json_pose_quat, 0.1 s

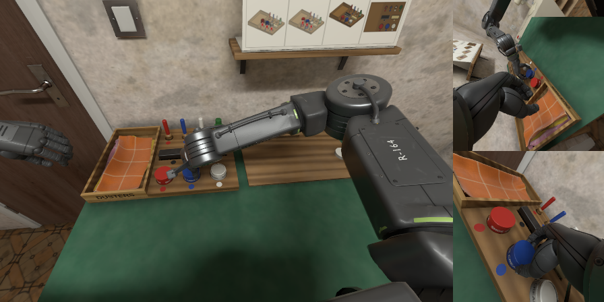R 492 22 852, 1 0 -100, 95 32 1, 44, tips 12 11 104, 18 68 105, 4 66 105, -11 60 102, -23 61 92. L 454 300 1001, 28 -2 -96, 9 100 1, 19, tips 16 -28 105, 18 -60 105, 3 -60 105, -10 -61 102, -23 -62 92. Base. Head -12 46. Camera 130 -15 1297, 68 -14 -72, -20 -98 0
{"right": {"position": [0.492, 0.022, 0.852], "rotation": [0.002, 0.583, 0.812, 0.002], "gripper": 0.044, "thumb": [0.012, 0.011, 0.104], "index": [0.018, 0.068, 0.105], "middle": [0.004, 0.066, 0.105], "ring": [-0.011, 0.060, 0.102], "little": [-0.023, 0.061, 0.092]}, "left": {"position": [0.454, 0.300, 1.001], "rotation": [0.142, 0.046, 0.989, -0.004], "gripper": 0.019, "thumb": [0.016, -0.028, 0.105], "index": [0.018, -0.060, 0.105], "middle": [0.003, -0.060, 0.105], "ring": [-0.010, -0.061, 0.102], "little": [-0.023, -0.062, 0.092]}, "base": [0.000, 0.000, 0.000], "head": [-0.202, 0.801]}

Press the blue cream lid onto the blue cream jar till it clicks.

{"right": {"position": [0.491, 0.022, 0.840], "rotation": [0.000, 0.584, 0.812, 0.000], "gripper": 0.029, "thumb": [0.016, 0.048, 0.092], "index": [0.017, 0.045, 0.100], "middle": [0.005, 0.053, 0.102]}, "left": {"position": [0.455, 0.300, 1.001], "gripper": 0.018, "index": [0.018, -0.060, 0.106]}}
